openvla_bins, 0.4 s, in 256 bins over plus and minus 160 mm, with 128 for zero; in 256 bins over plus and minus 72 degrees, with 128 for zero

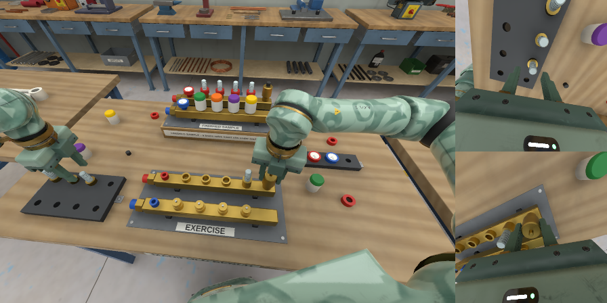R 115 70 466, 0 64 77, 96 22 -18, 35. L -429 53 489, -1 65 76, 2 -76 65, 43. Base. Head -14 50. Camera 1382, 0 -64 -77

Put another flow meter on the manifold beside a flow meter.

128 128 129 128 185 197 67 128 128 128 128 128 128 99 128 128 128 128 128
